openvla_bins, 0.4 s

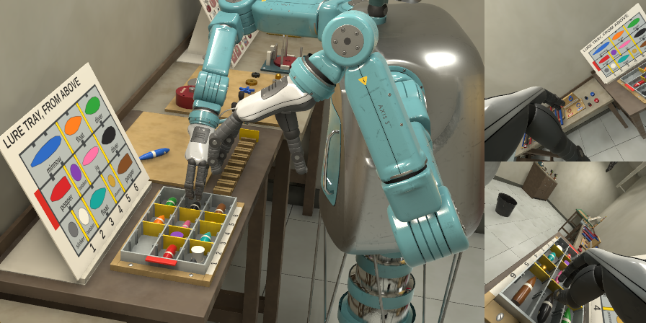R -93 63 1709, -10 92 37, -21 34 -92, 15, tips 15 32 125, 21 62 126, 4 62 126. L 24 4 1130, -5 89 45, 100 5 2, 96, tips 15 12 123, 21 -106 124, 4 -106 125. Base. Camera 900, 5 -89 -45

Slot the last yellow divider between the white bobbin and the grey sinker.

148 98 191 128 128 128 41 128 128 128 128 128 128 128 128 128 128 128 128 128 128 128 255 128 128 128 128 128 128 128 128 128 128 128 128
